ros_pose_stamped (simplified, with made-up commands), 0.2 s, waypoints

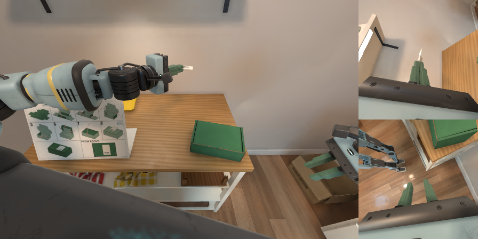R 388 -318 190, -1 38 -93, 100 3 0, 29. L 558 145 380, 87 -48 -12, -14 0 -99, 0. Base. Head 15 44. Camera 96 20 593, 69 19 -70, 26 -97 0
right_pose: {position: {x: 0.3880, y: -0.3183, z: 0.1903}, orientation: {x: -0.684, y: -0.704, z: -0.135, w: 0.136}}
right_gripper: {position: 0.0286}
left_pose: {position: {x: 0.5581, y: 0.1452, z: 0.3803}, orientation: {x: -0.404, y: 0.631, z: -0.581, w: 0.319}}
left_gripper: {position: 0.0001}
base: {forward: 0.0000, left: 0.0000, turn_left: 0.000}
head: {pan: 0.262, tilt: 0.769}

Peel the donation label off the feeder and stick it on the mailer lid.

right_pose: {position: {x: 0.3879, y: -0.3179, z: 0.1908}, orientation: {x: -0.684, y: -0.704, z: -0.134, w: 0.135}}
left_pose: {position: {x: 0.5576, y: 0.1458, z: 0.3804}, orientation: {x: -0.404, y: 0.631, z: -0.581, w: 0.319}}
left_gripper: {position: 0.0000}
base: {forward: 0.0019, left: -0.0219, turn_left: -0.003}
